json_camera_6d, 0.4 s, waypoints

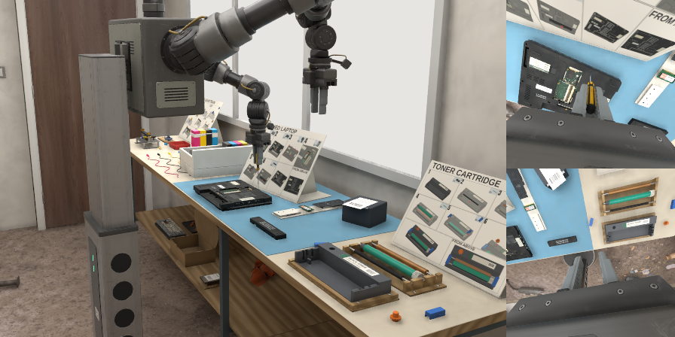R 195 -176 1617, 0 97 24, 48 21 -85, 30. L 20 -30 2212, 0 97 24, 60 19 -78, 14. Base. Camera 1457, 0 -97 -24
{"right": {"position": [0.195, -0.176, 1.617], "rotation": [0.879, -0.114, 0.464, 0.478, 0.210, -0.853], "gripper": 0.030}, "left": {"position": [0.020, -0.030, 2.212], "rotation": [0.797, -0.146, 0.585, 0.603, 0.188, -0.775], "gripper": 0.014}, "base": [0.000, 0.000, 0.000]}

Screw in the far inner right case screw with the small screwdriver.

{"right": {"position": [0.195, -0.176, 1.617], "rotation": [0.879, -0.114, 0.464, 0.478, 0.210, -0.853], "gripper": 0.030}, "left": {"position": [0.023, -0.030, 2.212], "rotation": [-0.033, -0.239, 0.970, 0.999, -0.007, 0.032], "gripper": 0.000}, "base": [0.000, 0.000, 0.000]}
